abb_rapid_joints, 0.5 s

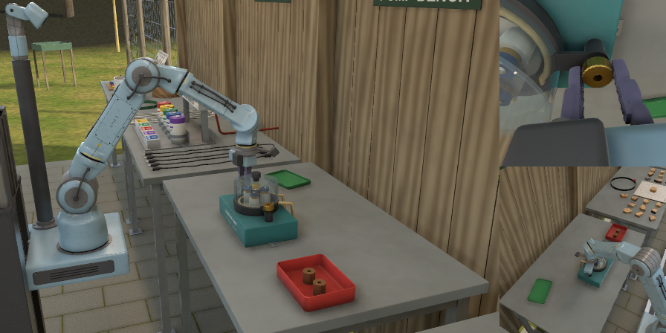R joints 6 28 -10 95 -13 68 131, 564 -112 113, 0 0 -100, -23 97 0, 28. Torso joints 395. Base. Camera 102 -1548 671, 30 90 -32, 95 -32 -1
MoveAbsJ [5.5,28.1,-10.0,94.9,-13.0,67.6,131.0], vmax, fine, tool0;
g_MoveTo 28.2;
Set_torso [394.7];
Set_base [0.0,0.0,0.0];

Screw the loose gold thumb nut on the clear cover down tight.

MoveAbsJ [4.5,27.9,-11.6,95.0,-12.2,67.9,136.0], vmax, fine, tool0;
g_MoveTo 43.2;
Set_base [0.0,-0.2,0.0];
